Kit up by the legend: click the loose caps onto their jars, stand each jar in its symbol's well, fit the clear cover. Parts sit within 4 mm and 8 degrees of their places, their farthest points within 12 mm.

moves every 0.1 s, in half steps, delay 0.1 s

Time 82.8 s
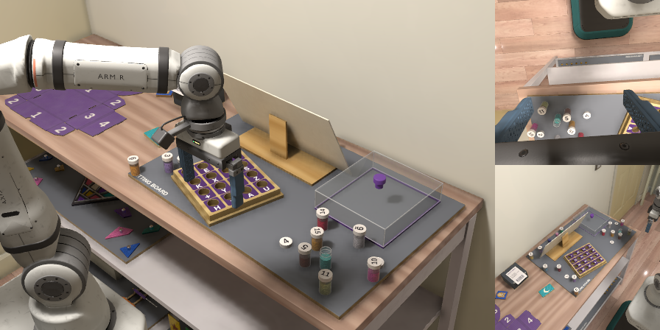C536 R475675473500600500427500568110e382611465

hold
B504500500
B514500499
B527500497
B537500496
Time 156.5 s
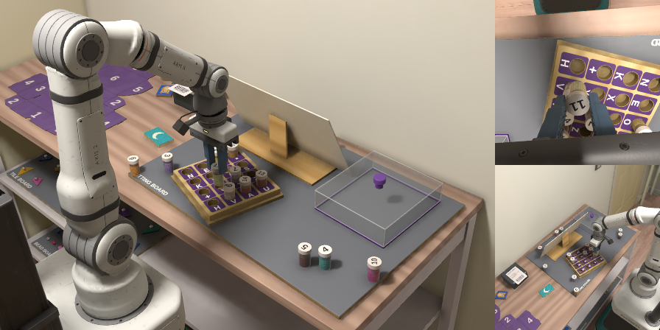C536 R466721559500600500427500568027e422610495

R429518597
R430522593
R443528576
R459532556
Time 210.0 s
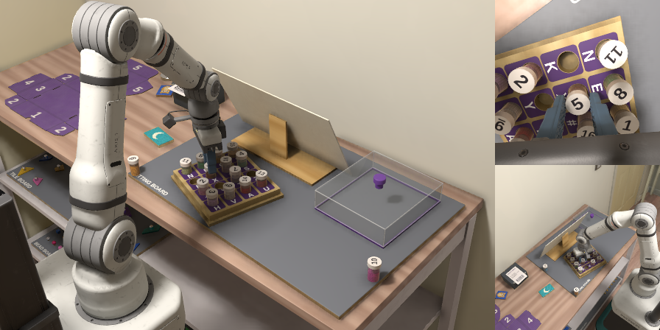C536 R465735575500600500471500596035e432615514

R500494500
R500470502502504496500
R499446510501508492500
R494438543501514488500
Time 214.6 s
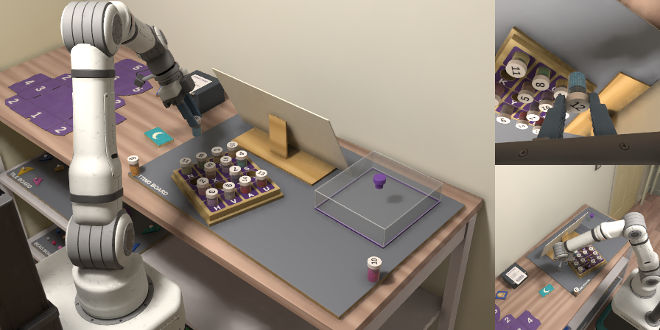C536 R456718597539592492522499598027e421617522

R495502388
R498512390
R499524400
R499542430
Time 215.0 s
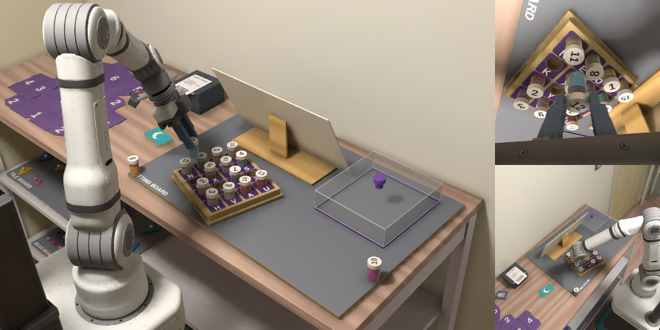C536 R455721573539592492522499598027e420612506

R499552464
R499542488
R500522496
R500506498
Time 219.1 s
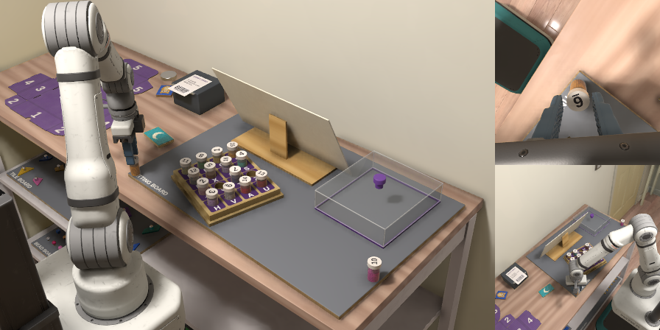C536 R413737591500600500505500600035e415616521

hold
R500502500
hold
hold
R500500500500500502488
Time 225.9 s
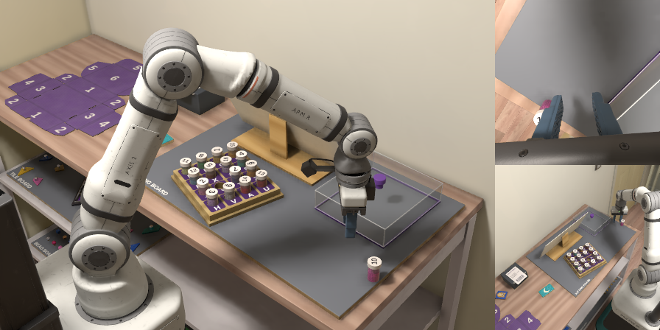C536 R545727498500600501505499600035e466623489

R542526438
R526526461
R513518485
R502510498
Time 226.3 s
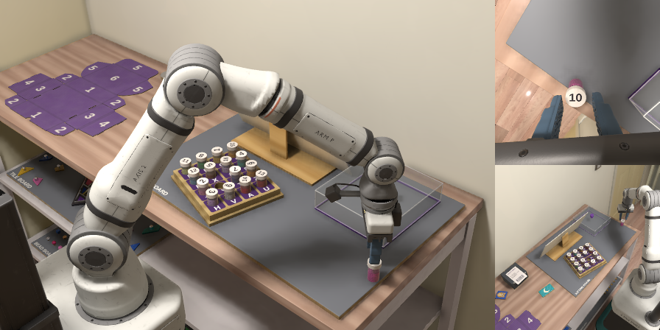C536 R553733486500600501505499600035e472627485

hold
hold
hold
R500512500
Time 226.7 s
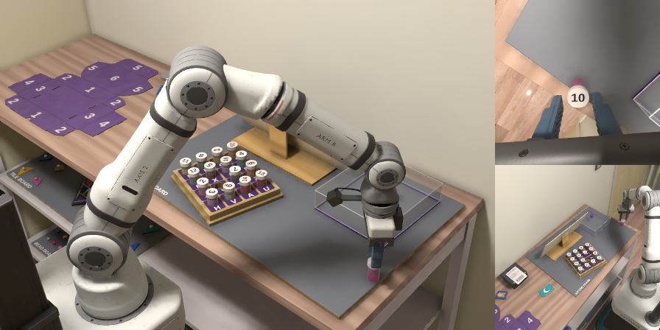C536 R553733486500600500505500600035e472627485

R502524500
R502524500
R500516502
R498508500
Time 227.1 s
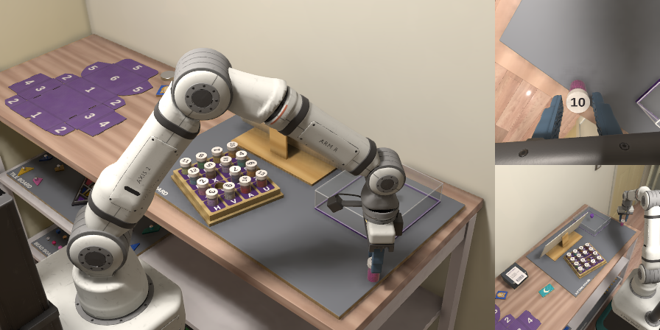C536 R553738486500600500505500600035e474628486

hold
hold
hold
R500500500500500500488
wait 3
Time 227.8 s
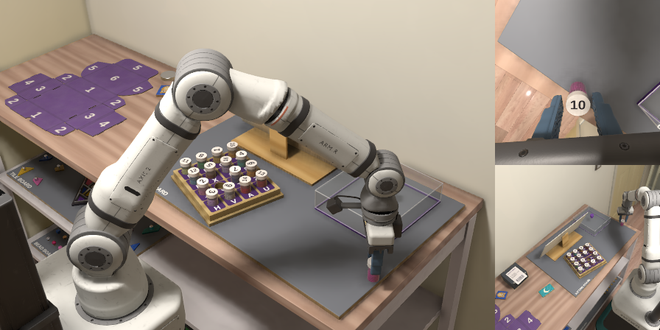C536 R553738486500600500505500600029e475628486

hold
hold
R500494502
R496472504
R487446511
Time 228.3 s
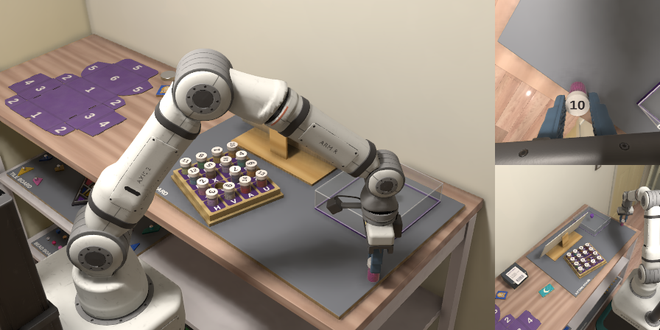C536 R553737487500600500505500600027e474628486

R467432529
R448430549
R436442562
R428454569
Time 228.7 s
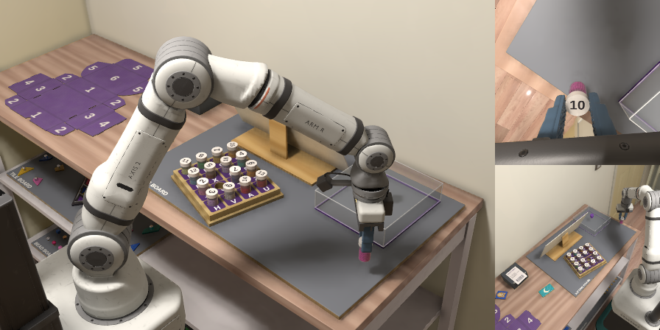C536 R543723495501600500505500600027e461620489

R426466571
R425470573
R423478574
R421484576
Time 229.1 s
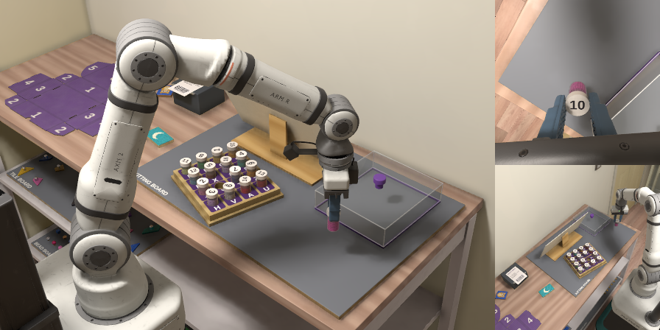C536 R527716511501600500505500600027e446614492

R421490576
R421492576
R421496576
R421500576
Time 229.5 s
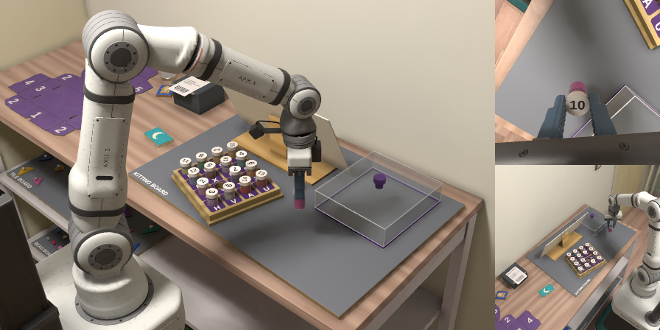C536 R513715524500600500505500600027e435612493

R421504576
R421504576
R423506578
R423510578
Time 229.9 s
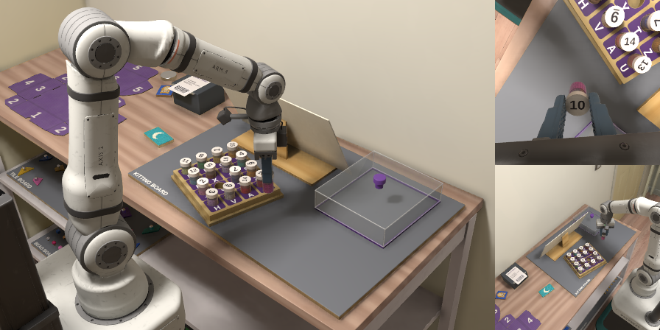C536 R496715540500600500505500600027e428611494

R423512578
R421516576
R423524574
R430532569
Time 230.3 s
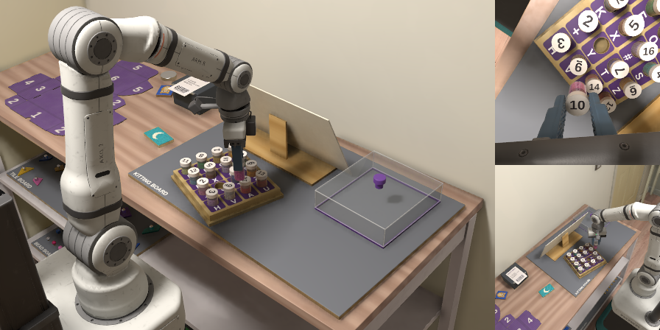C536 R480718556500600500505500600027e426611497

R452544549
R476552526
R493542509
R498522502500500500500
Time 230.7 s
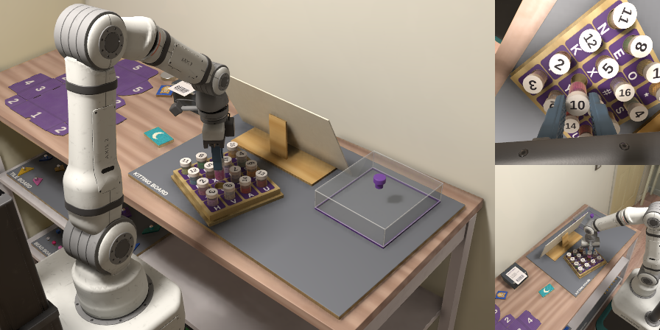C536 R471728564500600501505499600027e429612504

R500508500
hold
hold
hold
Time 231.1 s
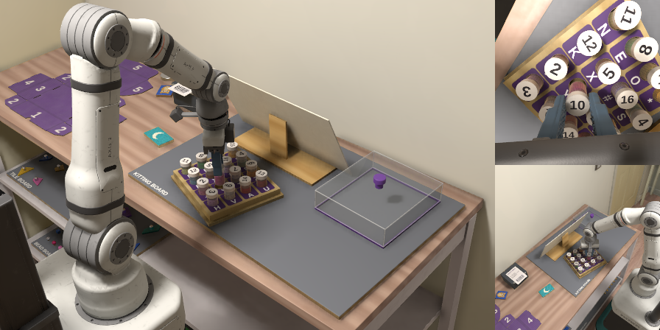C536 R471729564500600500505500600027e429612504

R500512498
R498526500
R498532500
R500526500
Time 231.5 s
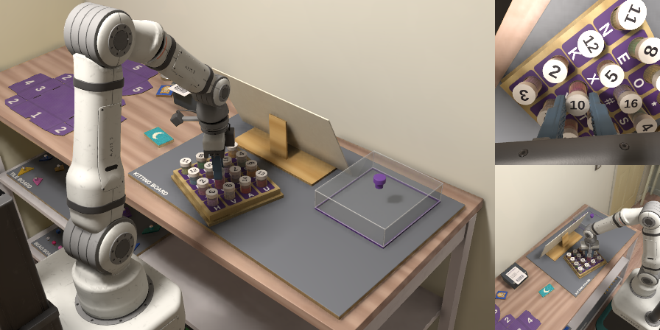C536 R471734565500600500505500600027e431613507

R500516498
hold
hold
R500500500500500500510
R500500500500500500508
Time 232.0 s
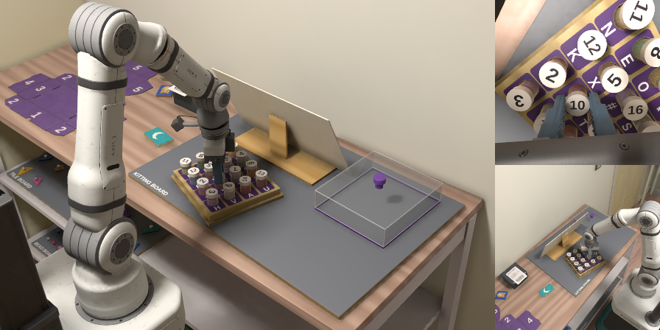C536 R471736564500600500505500600027e432613508

hold
hold
R500494500
R504470498
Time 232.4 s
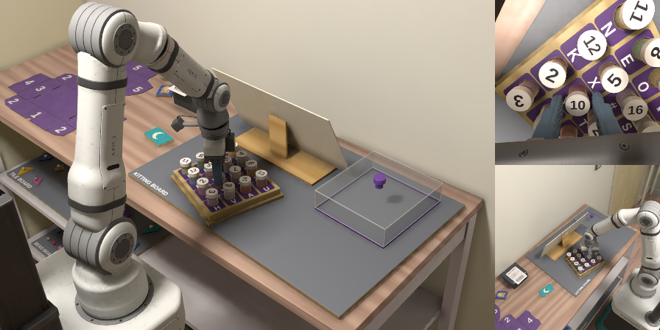C536 R471736564500600500505500600035e432613508

R511444493
R532426479
R553424467
R572432455
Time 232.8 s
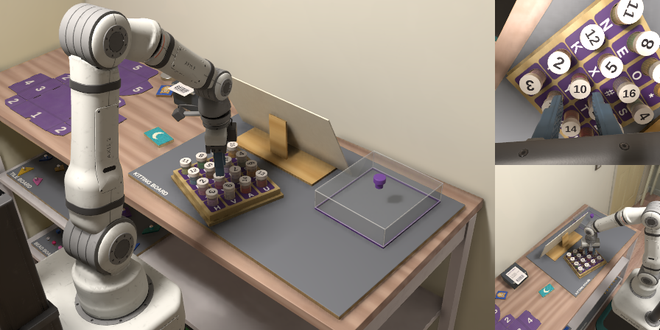C536 R475724562500600501505499600035e428611500

R582446450
R588458450
R594468451
R598476451
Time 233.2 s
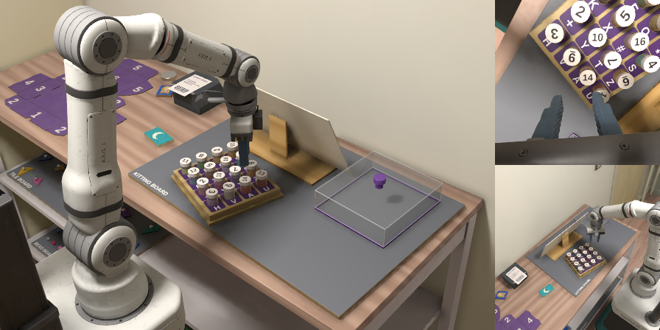C536 R495712550500600501505499600035e431611497

R600482452
R602490456
R605496462
R607500468
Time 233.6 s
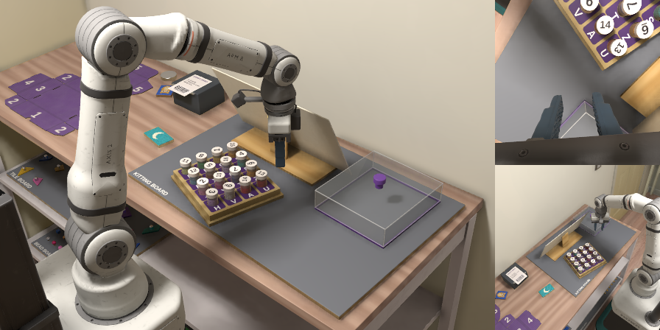C536 R513709542500600501505499600035e441614499

R608504472
R609508480
R610512490
R609516504
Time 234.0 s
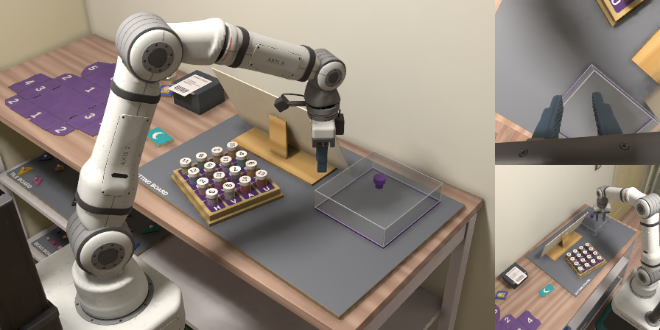C536 R539711537500600500505500600035e458620503

R606520514
R601528529
R592536539
R566544540
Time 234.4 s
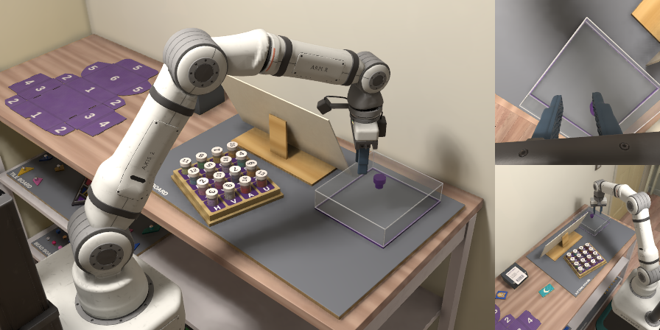C536 R560716542500600500505500600035e476633509

R541546530
R517534514
R505518506
R500506502
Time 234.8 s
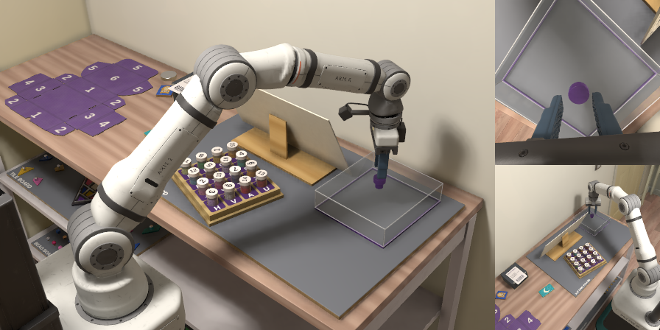C536 R566724546500600500505500600035e482639512

R498500500
hold
hold
R498516500
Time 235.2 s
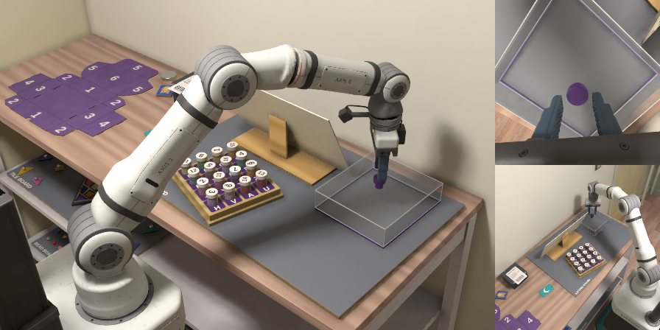C536 R565724546500600500505500600035e482639512

R498534500
R498538500
R500526500
R500512500
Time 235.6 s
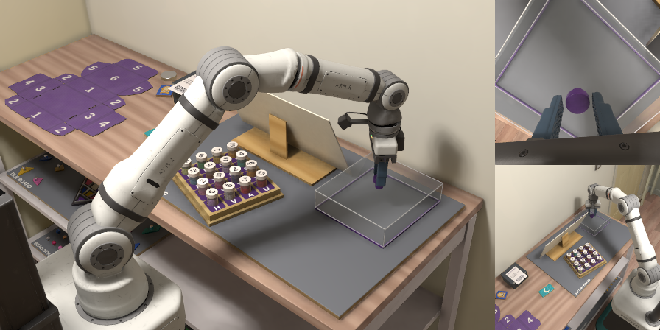C536 R565730546500600500505500600035e483641513

hold
hold
hold
R500500500500500500485
hold
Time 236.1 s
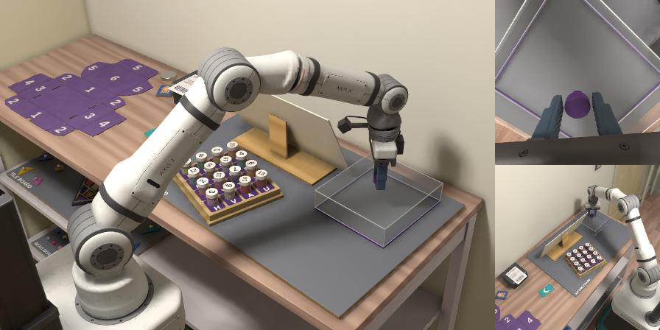C536 R565731546500600500505500600035e484641513

hold
hold
hold
hold
R497484494
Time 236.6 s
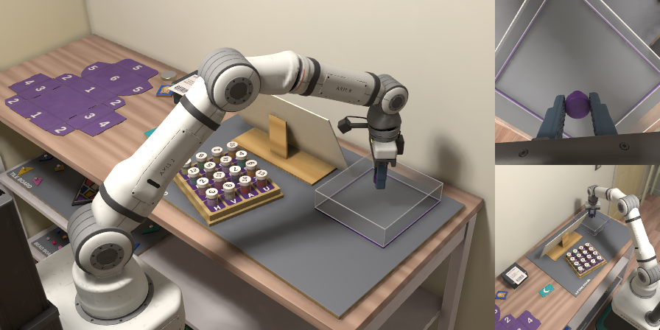C536 R565731546500600500505500600028e484641513

R493458487500500500490
R481436466
R464432441
R448440423
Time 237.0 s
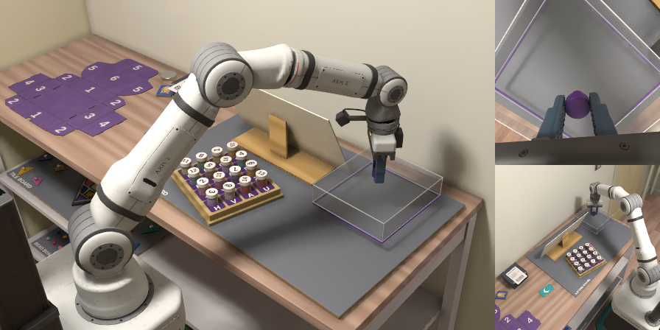C536 R561721539500600500505500600028e478634508

R436452416
R426464419
R421474425500498500500
R417480448500490500500
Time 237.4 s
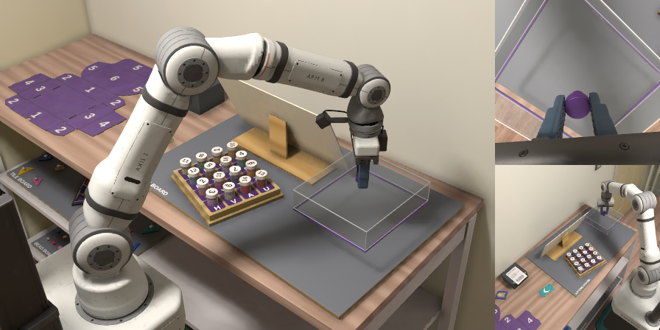C536 R545713521501600501504499600028e463622498

R416484480500476502500
R419488510498464502500
R422492527498460500500
R427492537500460500500
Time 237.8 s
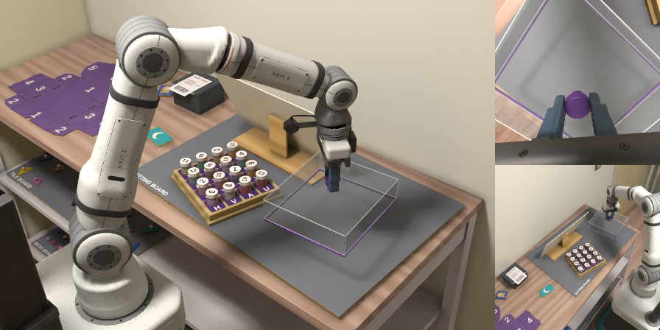C536 R530711522501600500482500598028e448615496

R428494543500462500500
R430496547500462502500
R432498549500462502500
R434496550500462500500
